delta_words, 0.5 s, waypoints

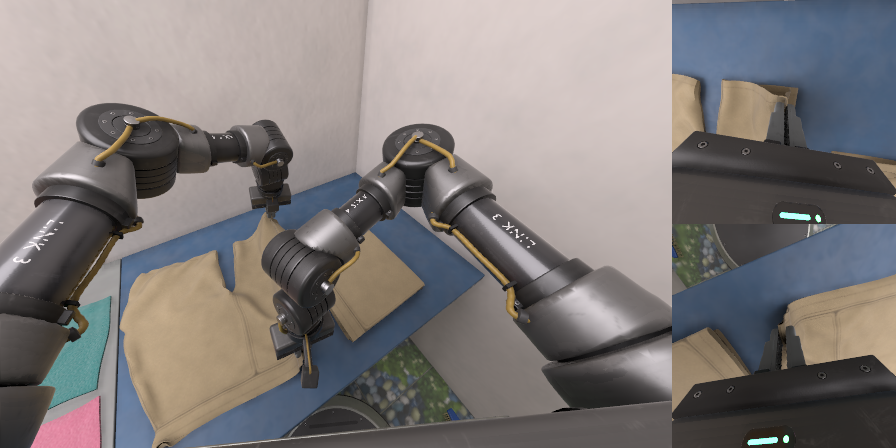R -74 536 144, -12 99 -6, -89 -14 -43, 8. L -212 501 535, -23 95 23, 93 14 35, 3. Base. Camera 621, 0 72 70, 100 0 0

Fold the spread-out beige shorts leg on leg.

R left 30 up 32 near 14 tipnear 2 tipleft 4 close 8 L left 45 up 47 near 23 tipaway 5 ccw 2 tipleft 4 close 3
